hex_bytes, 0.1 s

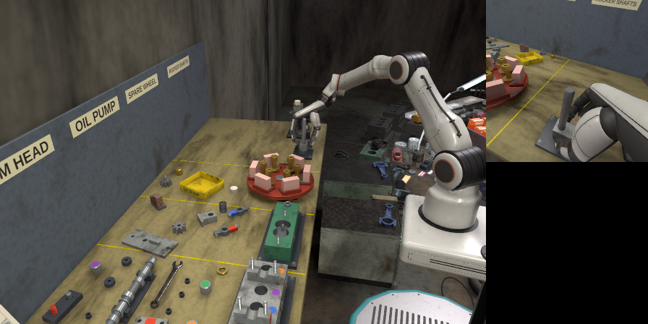R 239 685 1491, -8 91 -41, -98 1 20, 20, tips 23 38 176, 23 96 178, 9 64 89, -14 61 79, -31 59 72. Camera 737, -2 46 89, 100 4 0

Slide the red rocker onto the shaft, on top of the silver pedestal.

80A808805800800800D547F27F98007F380880080080084D800800800800800800
